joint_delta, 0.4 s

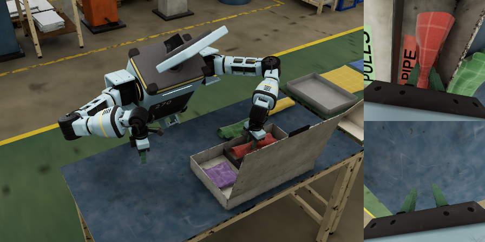R joints 129 68 -78 118 101 -105 -23, 432 -334 171, 0 0 -100, 97 -26 0, 39. L joints 134 43 -112 103 100 -78 -36, 498 228 26, -10 1 -100, -99 3 10, 25. Torso joints 338. Base. Camera 1538 -817 1272, -68 42 -61, 53 85 -1

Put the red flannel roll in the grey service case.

L497495501488511492492513 B500500500
